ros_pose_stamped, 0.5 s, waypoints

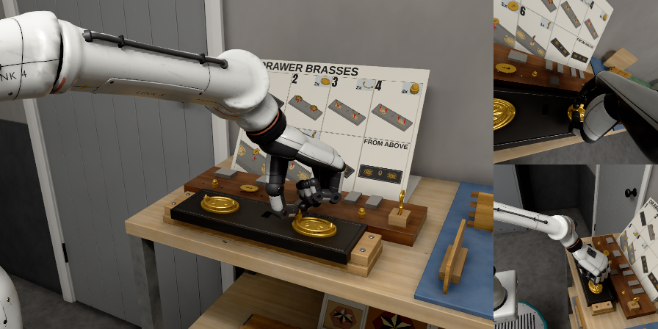R 559 -139 62, 0 0 -100, 87 -50 0, 0, tips 22 52 155, 27 80 158, 9 64 105, -14 58 93, -30 57 83. Base. Camera -158 -458 471, 80 47 -37, 50 -87 -3
pose: {position: {x: 0.5587, y: -0.1394, z: 0.0621}, orientation: {x: -0.866, y: -0.501, z: 0.000, w: 0.002}}
gripper: {position: 0.0000}
thumb: {thumb_x: 0.0218, thumb_y: 0.0523, thumb_z: 0.1551}
index: {index_x: 0.0274, index_y: 0.0797, index_z: 0.1577}
middle: {middle_x: 0.0090, middle_y: 0.0637, middle_z: 0.1045}
ring: {ring_x: -0.0136, ring_y: 0.0583, ring_z: 0.0934}
little: {little_x: -0.0303, little_y: 0.0567, little_z: 0.0833}
base: {forward: 0.0000, left: 0.0000, turn_left: 0.000}

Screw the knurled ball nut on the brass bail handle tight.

pose: {position: {x: 0.5587, y: -0.1391, z: 0.0618}, orientation: {x: -0.866, y: -0.501, z: 0.000, w: 0.002}}
gripper: {position: 0.0042}
thumb: {thumb_x: 0.0253, thumb_y: 0.0470, thumb_z: 0.1545}
index: {index_x: 0.0248, index_y: 0.0847, index_z: 0.1571}
ring: {ring_x: -0.0137, ring_y: 0.0583, ring_z: 0.0935}
little: {little_x: -0.0300, little_y: 0.0567, little_z: 0.0833}
base: {forward: 0.0000, left: -0.0001, turn_left: 0.000}
